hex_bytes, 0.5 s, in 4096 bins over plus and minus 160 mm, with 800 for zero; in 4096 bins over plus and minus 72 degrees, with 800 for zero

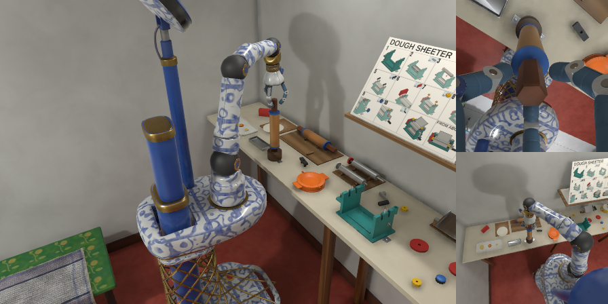R 165 644 1515, 4 100 0, 51 -2 -86, 43, tips 0 -30 146, 25 13 146, -26 14 146. Base. Camera 945, -4 51 86, 100 7 0

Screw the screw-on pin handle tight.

8017FA81381E7D3724AC580080080080280D800800800800800800800
